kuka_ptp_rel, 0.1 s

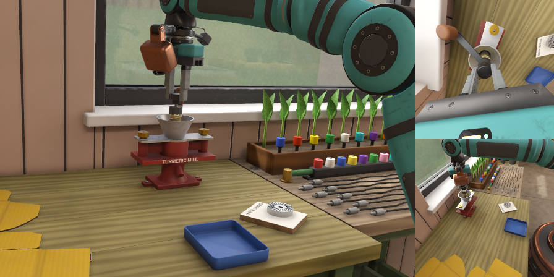R joints -17 24 62 0 94 -112, 852 249 219, 0 0 -100, -77 -64 0, 28. Camera -184 552 372, 91 -34 -23, -34 -94 7

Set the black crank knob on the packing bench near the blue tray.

PTP_REL {A1 0.02, A2 -0.02, A3 0.02, A4 0.02, A5 0.00, A6 -11.47}
GRIP(0.5)
